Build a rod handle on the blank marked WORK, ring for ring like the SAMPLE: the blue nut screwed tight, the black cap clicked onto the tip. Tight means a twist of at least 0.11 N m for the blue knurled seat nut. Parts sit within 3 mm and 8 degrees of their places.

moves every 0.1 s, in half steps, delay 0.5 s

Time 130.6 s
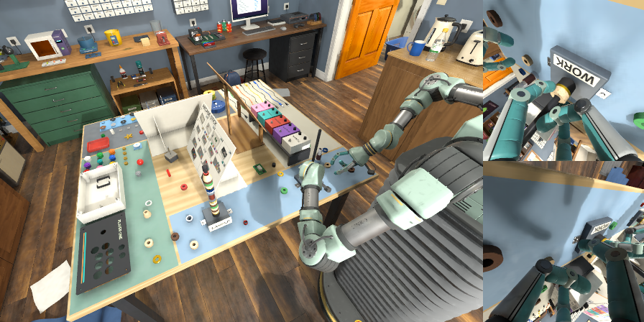C544 R605704441432573500427432499050t500529602i531517647m469518647e693618470 L569701429522576562475565429038t500471603i523489648m476488648e549666323

hold
hold
R517492511500506500500 L495492482
R532488526500512500500 L488490465
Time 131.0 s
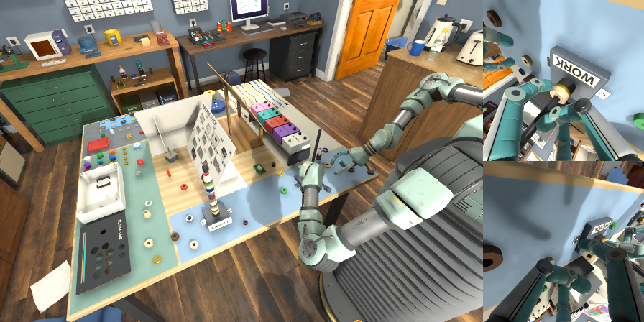C544 R605704441432573500427432499050t500529602i531517647m469518647e693618470 L569701429522576561475565429045t500471603i527486647m471485647e549666323

R551480543500520500500 L478486441e484470443
R563476554500524500500 L470484430e482460429
R578472567500530500500 L449486427e473446426
R587470577500534500500 L430490432e468436432
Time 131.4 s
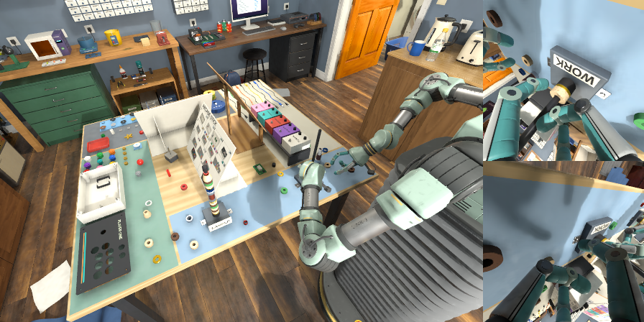C544 R605704441432573500427432499050t500529602i531517647m469518647e693618470 L569701429522576562475565429050t500471603i531483647m469482647e549666323

R593470582500538500500 L420494445e469438446
R594468586500540500500e594468496 L423494457e473446460
R596468586500540500500e594470492 L436496468m500500499
R594468586498538500500e599482484 L450496475
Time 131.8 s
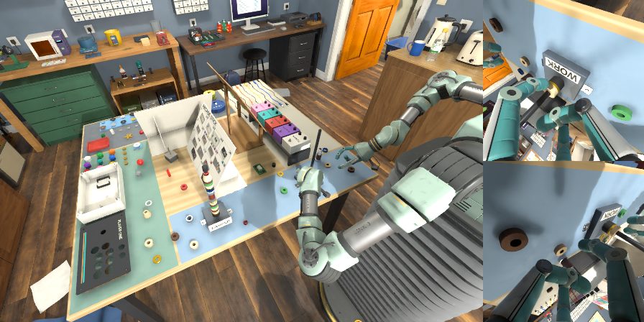C544 R613701449433573508427432508050t500529602i531517647m469518647e701617471 L565699419522576562475565429050t500471603i531483647m469482647e547662315

R596470586500538498500 L471498484
R596472586500538498500
R596476586500540498500
R596480588500540500500e567478478
